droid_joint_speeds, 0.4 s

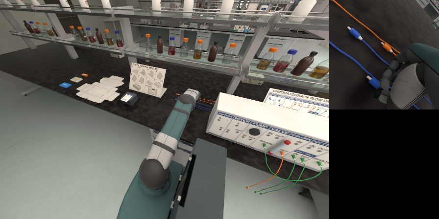R joints 93 69 55 19 1, 43 -760 829, 1 0 -100, -6 -100 0, 0, tips 19 42 103, 20 55 104, 7 44 71. Torso joints 636. Base. Head -66 46. Camera -27 99 1590, 29 -64 -72, -91 -41 0

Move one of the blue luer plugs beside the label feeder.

[0.00, -0.04, 0.02, 0.02, 0.00, 1.00, -0.005, -0.007, 0.013, -0.004, -0.002, 0.014, 0.000, 0.000, 0.008, 0.000, 0.000, 0.000, 0.000, 0.00, 0.00]
